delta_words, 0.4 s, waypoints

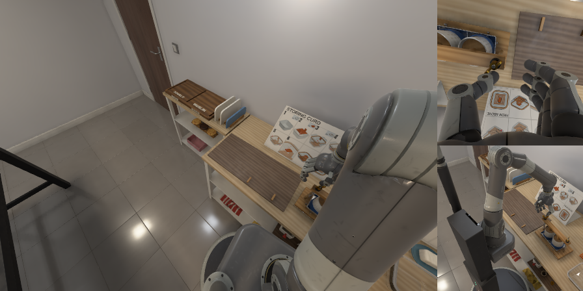R 459 641 301, 0 100 0, -79 0 61, 49, tips 0 -35 175, 30 36 178, 0 37 179, -30 36 178. Base. Camera 836, 0 79 61, 100 0 0

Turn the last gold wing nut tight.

R left 11 near 40 ccw 9 open 4t500496501i500500500r500500500 B500500500
